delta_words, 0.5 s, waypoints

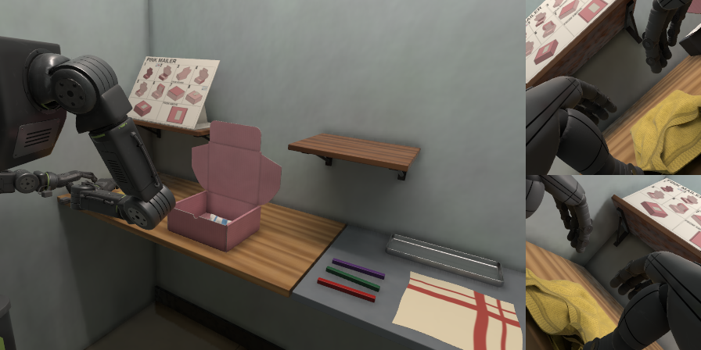R -517 451 1101, -2 76 65, -3 -65 76, 64, tips 12 1 105, 18 77 105, 3 77 106, -11 78 102, -23 76 91. L -608 450 1150, 42 76 50, -49 65 -58, 64, tips 13 -1 104, 18 -77 105, 3 -77 105, -11 -78 103, -23 -79 90. Base. Camera 528, 2 29 96, 100 -7 0

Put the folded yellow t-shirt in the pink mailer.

R right 6 down 37 away 1 tipaway 4 close 1t500500500i500500501m500500500r500500500l500500500 L down 38 away 4 tipaway 5 tipright 4 open 1t500500500i500500500m500500500r500500500l500500500 B500500500
